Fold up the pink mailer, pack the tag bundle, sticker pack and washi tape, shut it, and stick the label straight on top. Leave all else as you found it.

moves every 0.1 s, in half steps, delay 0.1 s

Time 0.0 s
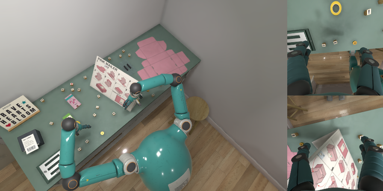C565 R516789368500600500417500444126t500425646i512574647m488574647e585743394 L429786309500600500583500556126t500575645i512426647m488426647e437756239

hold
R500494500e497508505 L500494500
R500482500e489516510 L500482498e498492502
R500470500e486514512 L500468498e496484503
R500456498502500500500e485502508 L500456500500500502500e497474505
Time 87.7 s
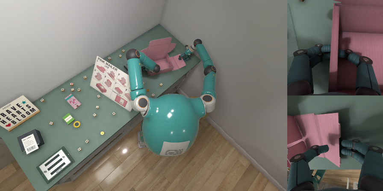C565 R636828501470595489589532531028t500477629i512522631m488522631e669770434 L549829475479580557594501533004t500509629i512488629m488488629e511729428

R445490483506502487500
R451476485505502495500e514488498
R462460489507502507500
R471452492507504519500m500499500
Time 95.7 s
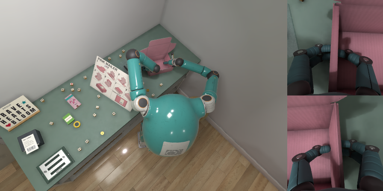C565 R600828493482580557595498532017t500482628i512516630m488516629e679778428 L549829475479580557594501533004t500509629i512487629m488488629e511729428

Rt500512494i500490494
hold
hold
R504510501496500501500t500511495i500491495
R502504500492496503500t500508497i500493496m500496500
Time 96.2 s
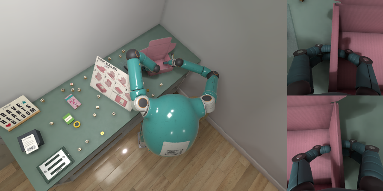C565 R600828493483580558595498532017t500482628i512516629m488516629e679778428 L549829475479580557594501533004t500509629i512487629m488488629e511729428

R500502500493494507500t500506498i500495497m500498501
R500504500495494509500t500505498m500499501
R498510502501496506500t500504498i500496498
R499518504506500503500m500500501
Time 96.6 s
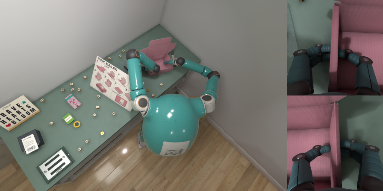C565 R600828493477581553594503535017t500482629i512516629m488516629e681777428 L549829475479580557594501533004t500509629i512487629m488488629e511729428

R499524504508504499500t500503499i500497498e495512497
R499530506507506495500m500501502
R499532506507506495500i500499500m500498500
R499534504507506495500t500502500i500499501m500498500
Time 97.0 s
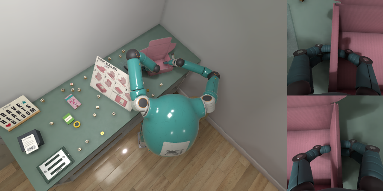C565 R600828494479579558594500534017t500482628i512516628m488517630e680778427 L549829475479580557594501533004t500509629i512487629m488488629e511729428

R499536504506506497500
R499534504506504497500m500499500
R499534504i500499501
hold
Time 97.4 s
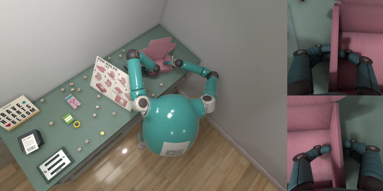C565 R600829494483578560595496531016t500483628i512516629m488516629e678778428 L549829475479580557594501533004t500509629i512487629m488488629e511729428

hold
hold
hold
hold
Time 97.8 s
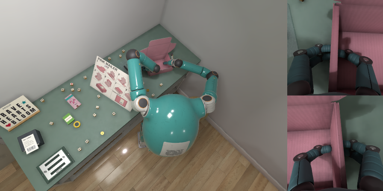C565 R600829494484578560595496531016t500484628i512516629m488517629e678779428 L549829475479580557594501533004t500509629i512487629m488488629e511729428

R501528504503500504500
R503526504501500504500t500504498i500496499m500496499
R505522503t500510494i500491496m500491496
R505518503498498502500t500513491i500487494m500487494
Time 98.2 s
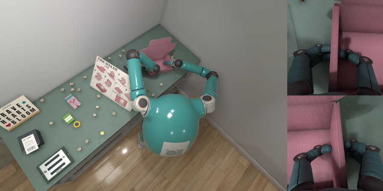C565 R600829494484578560595496530015t500485628i512516629m488516629e678779428 L549829475479580557594501533004t500509629i512487629m488488629e511729428

R505514503497498505500t500511493i500488495
R504510501497496506500t500508496i500486495m500486494
R504508501t500508497m500486494
R504508501497494506500t500509496i500486494m500485493
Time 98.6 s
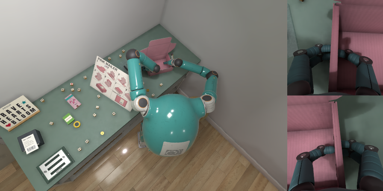C565 R601829494485580558595496530005t500491625i512513628m488514629e678778429 L549829475479580557594501533004t500509629i512487629m488488629e511729428

Ri500486493
hold
hold
R500514502501498504500t500506497i500489495m500489494
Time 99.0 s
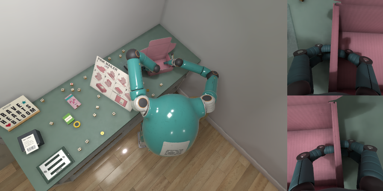C565 R601829494484580558595497531004t500491626i512513629m488513630e678778428 L549829475479580557594501533004t500509629i512487629m488488629e511729428

R501520504505498503500t500503499i500492496m500491495
R499524504505498505500t500500501i500494498m500493497
R499530504505496505500t500499502i500495498m500495498
R499532504503496506500t500499501i500497499m500496499
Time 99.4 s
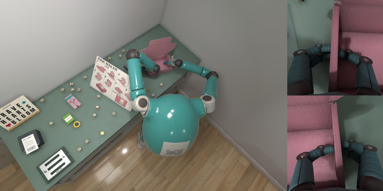C565 R601829494485578561596495529005t500491626i512513629m488513630e678779428 L549829475479580557594501533004t500509629i512487629m488488629e511729428

R499534504503496506500m500497499
Ri500499500m500499500
Rt500500499i500500501m500500501
R501534506505496507500t500498499i500501500m500501500
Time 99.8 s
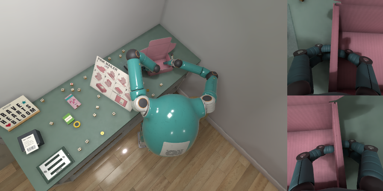C565 R601829494486578561596495529007t500490627i512514629m488514629e678779428 L549829475479580557594501533004t500509629i512487629m488488629e511729428

R501536506t500497500i500501500m500501500
hold
hold
Ri500499501
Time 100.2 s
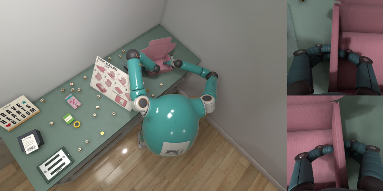C565 R600829494485578561595495530012t500488626i512517629m488517629e678780428 L549829475479580557594501533004t500509629i512487629m488488629e511729428

Rm500499501
R505528505503498506500
R505522503499498504500
R506518503499496504500i500498501m500498501e511500494
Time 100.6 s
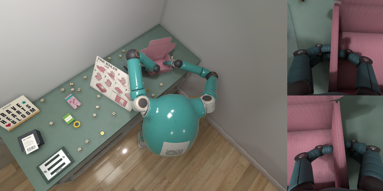C565 R600829494484578561595496530013t500487626i512517629m488517629e678780428 L549829475479580557594501533004t500509629i512487629m488488629e511729428

R506514503499496506500i500498501m500498501
Rt500501500
Ri500498501
Ri500497500
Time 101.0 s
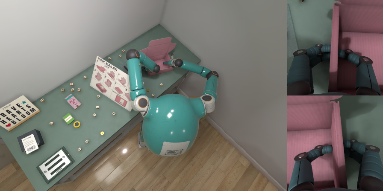C565 R600829494483579559595497531013t500487627i512517630m488517630e678778428 L549829475479580557594501533004t500509629i512487629m488488629e511729428

Rm500498500
Rt500500501m500497500
R506510503496496503500t500506498i500493497m500492497
R506506501494496503500t500512493i500488494m500488494
R506502501495496505500t500514491i500487493m500487492
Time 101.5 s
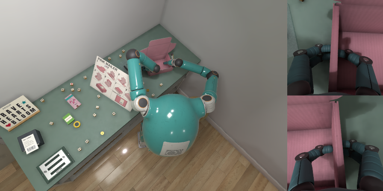C565 R601829494484580558595497531009t500489627i512515630m488515630e678778428 L549829475479580557594501533004t500509629i512487629m488488629e511729428

R504498499495496505500t500512492i500486493m500486492
Rt500511493
Rt500512493m500486493
R503502504501496504500i500486493m500485492
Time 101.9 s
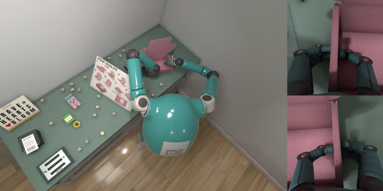C565 R601829493483581556595498532004t500492627i512513630m488513630e679777428 L549829475479580557594501533004t500509629i512487629m488488629e511729428

R503506504503498504500t500512492
hold
hold
R503512504504500501500t500511492i500487493m500487492
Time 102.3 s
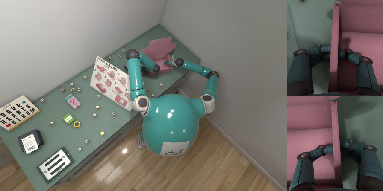C565 R601829493482581556595498532004t500492627i512513630m488513630e679777428 L549829475479580557594501533004t500509629i512487629m488488629e511729428

R503516504506500503500t500509495i500490495m500489494
R501522506506500503500t500507496i500491496m500491495
R501526506508502503500t500506497i500492497m500492496
R501530506t500505498i500493497m500493497
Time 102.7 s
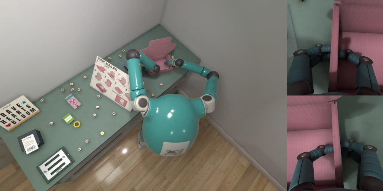C565 R601829494483579559595497531004t500492627i512513630m488513630e679778428 L549829475479580557594501533004t500509629i512488629m488488629e511729428

R501534506508500503500t500504498i500494497
R501534506m500494497
Rt500503498
hold
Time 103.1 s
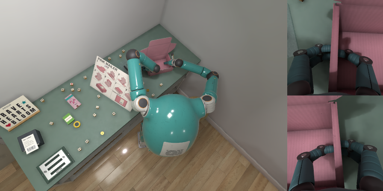C565 R601829494484579559595497530005t500491627i512513630m488513630e679779428 L549829475479580557594501533004t500509629i512488629m488488629e511729428

Ri500495498m500495498
hold
Rt500503499
hold
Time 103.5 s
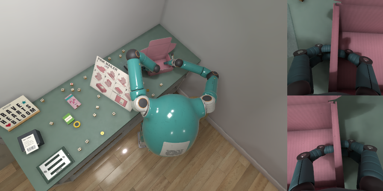C565 R601829494484579559595497530005t500491627i512513630m488513630e679779428 L549829475479580557594501533004t500509629i512488629m488488629e511729428

hold
hold
hold
hold
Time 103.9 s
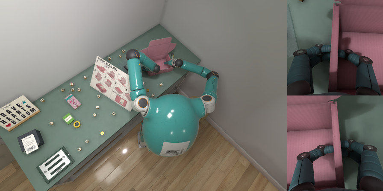C565 R601829494484579559595497530005t500491627i512513630m488513630e679779428 L549829475479580557594501533004t500509629i512488629m488488629e511729428

hold
R499534506t500502499m500496498
R499536506i500497499m500497499
R499536506509498505500t500501500i500499500m500499500
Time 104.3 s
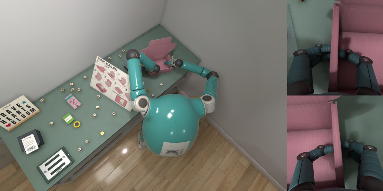C565 R601829494484579559595497530005t500491627i512513630m488513630e679779428 L549829475479580557594501533004t500509629i512488629m488488629e511729428

Rt500499500i500501500m500501500
R499538506509500505500t500497500i500502500m500502500
Rt500496500i500502500m500502500
hold
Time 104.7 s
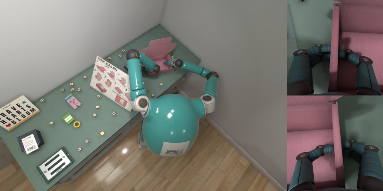C565 R601829494484578560595497530009t500489627i512515629m488515630e679779428 L549829475479580557594501533004t500509629i512488629m488488629e511729428

hold
R503536506508500503500
hold
hold
R504528501504500501500t500495501i500505501m500505501 L496512503503498504500t500487491i500510495m500509495
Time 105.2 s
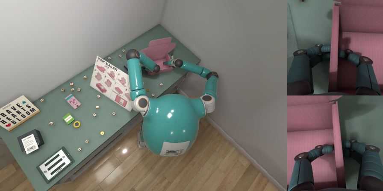C565 R601829494483578560595497531012t500487627i512516630m488516630e679779428 L549829475479580557594501533004t500509629i512487629m488488629e511729428

R504520499500500502500t500493501i500506501m500506501 L496508503500498502500t500496498i500504499m500503499
R504514499500500502500t500494502m500505501 L496504501500498502500t500501500i500499500m500499500
R504508499502500502500t500496501i500501500m500501500 L496500501501498504500t500502500i500498500m500498500
R504502499502500500500t500498501i500499500m500499500e506494499 L496490501500500502500t500503500i500496500m500497500
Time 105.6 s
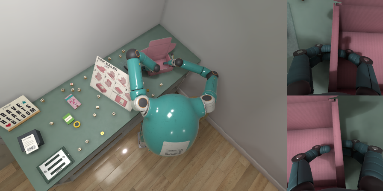C565 R601830494483580557595498531024t500481629i512521630m488521631e679779428 L549829474478581555594502534007t500510630i512487630m488487629e511729428

R506498499500500500500 L498478500502502498500t500504499i500496500m500496500
R504488499500500502500 L498474500t500511500i500494500m500494500
R500478500501498504500 L498476500502502498500t500511500i500496501m500496501
R500476500501498504500 L500488500t500506500
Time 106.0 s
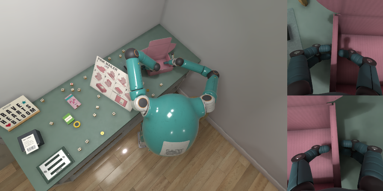C565 R602827494483581557595498531024t500479629i512520630m488520630e679777428 L549824475480580556594501533020t500518630i512482630m488482629e509726427

R500478500501498504500 L500498500m500499501
R500488500
Lt500499500
R500502500498500500500
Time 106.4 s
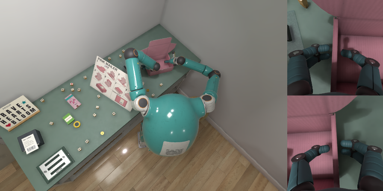C565 R602823494481580557595500532024t500479629i512520630m488520630e681775428 L549823474481580556595500533025t500522630i512480631m488481630e508725426

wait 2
R500504500
hold
R502504500 L500502498
R502504498 L499502496
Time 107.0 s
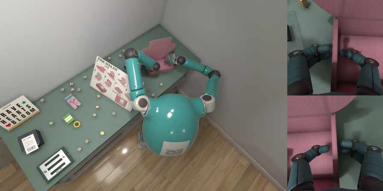C565 R602823494481580556595500532024t500479629i512520630m488520630e681775428 L549823474480580556594500533024t500521630i512480631m488481630e508725426

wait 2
L500502500
hold
Lt500502502i500498502m500497502
R500502500 Lt500512510i500487511m500486511
Lt500530517i500467517m500467517
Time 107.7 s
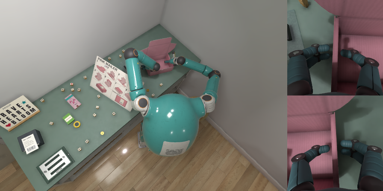C565 R602823493481581556595500532024t500479629i512520630m488520630e681775428 L549823474481580556594500533025t500522630i512480631m488480631e507725426

Lt500543514i500458514m500459514
Lt500540505i500464505m500464505
Lm500480500
Lt500512498i500488498m500487498
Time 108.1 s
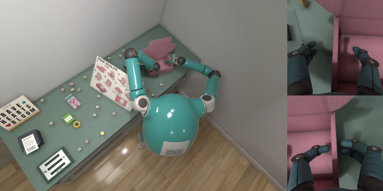C565 R602824493481581556595500532024t500479629i512520630m488520630e681775428 L549823474481580556594500533108t500564648i512438649m488439649e507725426

Lt500504499
Li500496499
Lm500499500
Rt500495505i500505505m500505505
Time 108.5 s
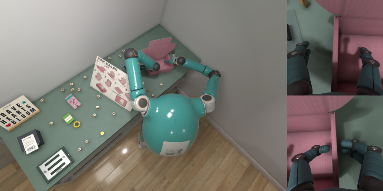C565 R602824493481581556595500532024t500479629i512520630m488520630e681775428 L549823474481580556595500533126t500575646i512427647m488426646e507725426

Rt500481514i500521515m500520515
Rt500461517i500540517m500540517
Rt500456511i500544510m500544510
Rt500469503i500529502m500529502
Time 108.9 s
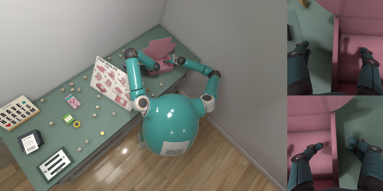C565 R602824493481581556595500532081t500452646i512549648m488549648e681775428 L549823474481580556595500533126t500575645i512426646m488426647e507725426

Rt500481498i500517498m500517498
Rt500492498
hold
hold
